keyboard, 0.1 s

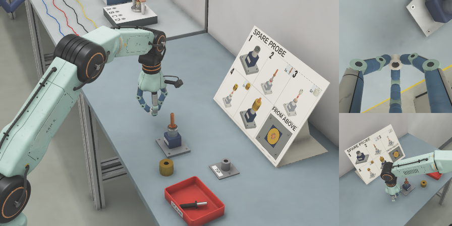R -70 992 1479, 0 100 1, -75 0 -66, 19, tips 0 -18 146, 16 9 146, -14 8 146. Camera 1066, -1 56 83, 100 2 0

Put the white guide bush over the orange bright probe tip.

> d2 r21 s3 e1 x15
